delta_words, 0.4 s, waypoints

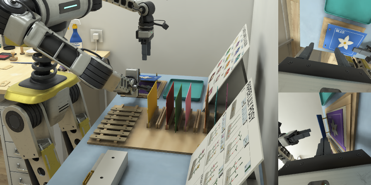R -13 526 1497, 22 20 95, -5 98 -20, 0. L 26 460 1641, -1 100 0, -23 0 -97, 69. Base. Camera 585, -1 36 93, 100 1 0

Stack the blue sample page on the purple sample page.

R down 5 away 2 tipnear 3 tipleft 1 close 1 B500500500
